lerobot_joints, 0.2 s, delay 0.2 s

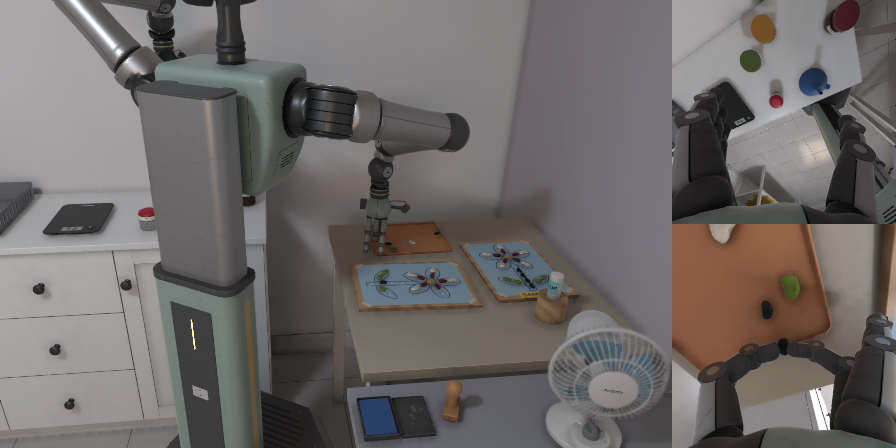R joints 73 40 -101 97 -71 -14 -48, 472 -212 29, -3 -1 -100, -97 -24 3, 7, tips 0 -14 128, 23 92 138, 0 11 130, -23 92 138. L joints 14 135 -5 126 -70 41 -144, 341 444 426, 0 0 -100, 0 -100 0, 126, tips 0 76 145, 23 -74 147, 0 -74 147, -23 -74 147. Torso joints 775. Base. Camera -989 -733 839, 82 37 -44, 42 -91 1
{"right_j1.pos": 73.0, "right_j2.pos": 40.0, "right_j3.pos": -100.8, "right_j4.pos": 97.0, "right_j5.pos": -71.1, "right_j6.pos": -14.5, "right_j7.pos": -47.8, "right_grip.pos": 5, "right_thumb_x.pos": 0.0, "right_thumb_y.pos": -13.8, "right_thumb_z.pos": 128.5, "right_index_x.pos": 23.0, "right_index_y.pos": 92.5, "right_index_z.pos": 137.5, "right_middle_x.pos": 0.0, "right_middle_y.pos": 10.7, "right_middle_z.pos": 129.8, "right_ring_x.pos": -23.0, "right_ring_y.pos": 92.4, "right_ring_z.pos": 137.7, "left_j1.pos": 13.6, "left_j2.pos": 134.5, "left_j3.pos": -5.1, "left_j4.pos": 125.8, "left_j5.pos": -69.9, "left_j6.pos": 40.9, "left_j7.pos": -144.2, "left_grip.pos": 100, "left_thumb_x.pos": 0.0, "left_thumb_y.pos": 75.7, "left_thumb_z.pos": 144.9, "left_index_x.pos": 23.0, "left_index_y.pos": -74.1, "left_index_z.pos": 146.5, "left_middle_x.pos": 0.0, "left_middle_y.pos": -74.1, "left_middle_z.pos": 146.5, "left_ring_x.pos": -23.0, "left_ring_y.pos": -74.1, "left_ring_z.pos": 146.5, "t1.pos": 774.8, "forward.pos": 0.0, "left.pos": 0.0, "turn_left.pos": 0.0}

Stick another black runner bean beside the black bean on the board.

{"right_j1.pos": 72.7, "right_j2.pos": 49.5, "right_j3.pos": -101.7, "right_j4.pos": 109.7, "right_j5.pos": -72.1, "right_j6.pos": -17.6, "right_j7.pos": -49.6, "right_grip.pos": 0, "right_thumb_x.pos": 0.0, "right_thumb_y.pos": -10.8, "right_thumb_z.pos": 127.5, "right_index_x.pos": 23.0, "right_index_y.pos": 86.9, "right_index_z.pos": 140.5, "right_middle_x.pos": 0.0, "right_middle_y.pos": 7.0, "right_middle_z.pos": 128.1, "right_ring_x.pos": -23.0, "right_ring_y.pos": 91.0, "right_ring_z.pos": 137.7, "left_j1.pos": 13.6, "left_j2.pos": 134.5, "left_j3.pos": -5.1, "left_j4.pos": 125.8, "left_j5.pos": -69.9, "left_j6.pos": 40.9, "left_j7.pos": -144.2, "left_grip.pos": 100, "left_thumb_x.pos": 0.0, "left_thumb_y.pos": 75.7, "left_thumb_z.pos": 144.9, "left_index_x.pos": 23.0, "left_index_y.pos": -74.1, "left_index_z.pos": 146.5, "left_middle_x.pos": 0.0, "left_middle_y.pos": -74.1, "left_middle_z.pos": 146.5, "left_ring_x.pos": -23.0, "left_ring_y.pos": -74.1, "left_ring_z.pos": 146.5, "t1.pos": 774.8, "forward.pos": 0.0, "left.pos": 0.1, "turn_left.pos": 0.0}
